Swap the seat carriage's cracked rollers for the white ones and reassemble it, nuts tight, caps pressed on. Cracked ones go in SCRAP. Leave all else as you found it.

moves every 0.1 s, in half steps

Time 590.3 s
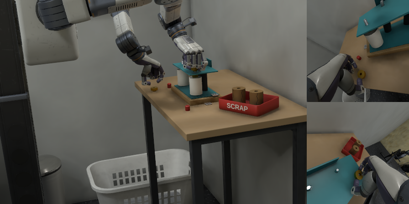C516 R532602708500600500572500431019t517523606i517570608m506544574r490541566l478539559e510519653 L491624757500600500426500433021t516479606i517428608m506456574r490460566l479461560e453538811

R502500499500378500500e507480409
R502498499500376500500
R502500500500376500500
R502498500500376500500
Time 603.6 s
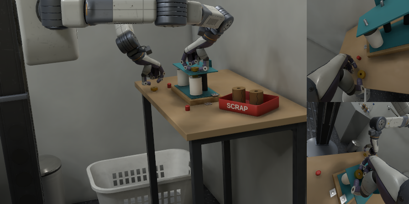C516 R532603709500600501413500549019t516524606i517570608m506545562r490543556l478542551e512536632 L491624757500600500426500433021t516479606i517428608m506456574r490460566l479461560e453538811

R496500501500378500500m500499504r500498504l500499502
R496500499498378500500m500499506r500499503l500498505
R499502498498376500500m500500507r500498507l500499504
R500500498497376497500m500500506
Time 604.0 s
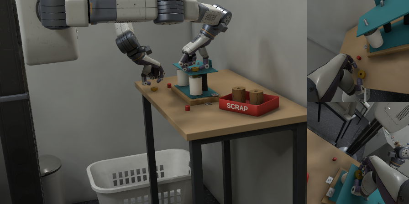C516 R532603709499600502404500471018t516524606i517570608m506544569r490541562l478540556e510537653 L491624757500600500426500433021t516479606i517428608m506456574r490460566l479461560e453538811

R499500498497378497500m500500505r500499505l501500502e484474568
R499500498499378498500r500500502
R501500496499378498500m500500502r500500502l500500502
R501500496498378500500l500500502
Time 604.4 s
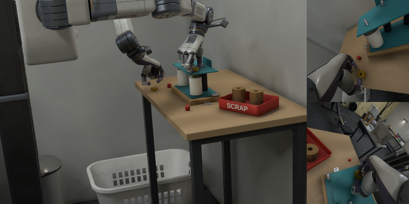C516 R531603708500600501454501411018t516524606i517570608m506544573r490540565l478540558e508532663 L491624757500600500426500433021t516479606i517428608m506456574r490460566l479461560e453538811

R501500496498378500500
R500500498500378500500
R500500498500380500500l501499501
R501498496500378500500
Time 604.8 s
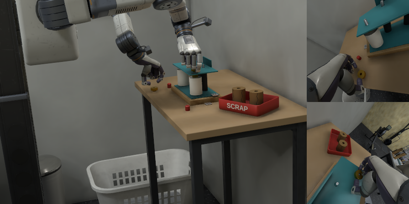C516 R531603708500600500532500405018t516524606i517570608m506544574r490540566l479539559e509524659 L491624757500600500426500433021t516479606i517428608m506456574r490460566l479461560e453538811

R503498497500380500500
R502500499500378500500e508468428
R502500499500380500500
R502500499500378500500t500499501
